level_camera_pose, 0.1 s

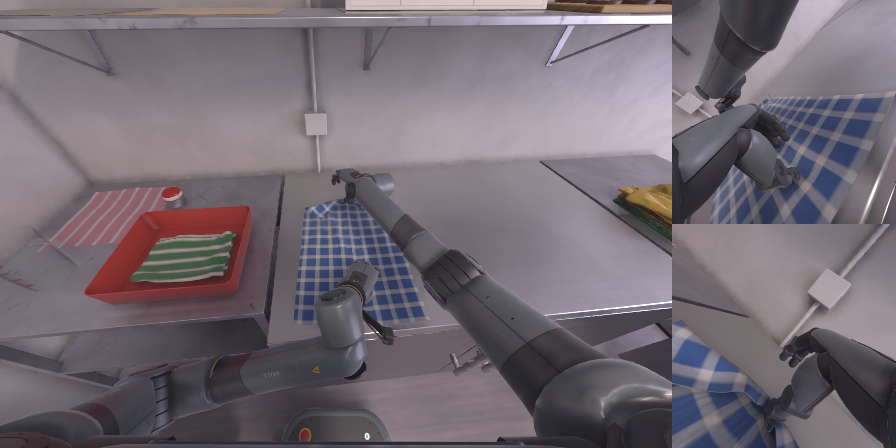R 21 522 689, -23 89 38, -46 -45 76, 64, tips 17 6 124, 27 87 125, 6 87 125, -16 87 121. L 76 534 284, 8 97 24, -38 25 -89, 42, tips 17 -18 123, 26 -77 124, 6 -77 124, -15 -76 121. Base. Head 0 46. Camera 557, 0 72 70, 100 0 0
R505630422477589538454455576064t500500500i500500500m500500500r500500500 L519633321508597524462525411042t500500500i500500500m500500500r500500500 B500500500 E500500

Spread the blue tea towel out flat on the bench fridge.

R505631423477589539454455576063t499502500r500501500 L519635320508597523462524411060t502518500i500499500 E501500
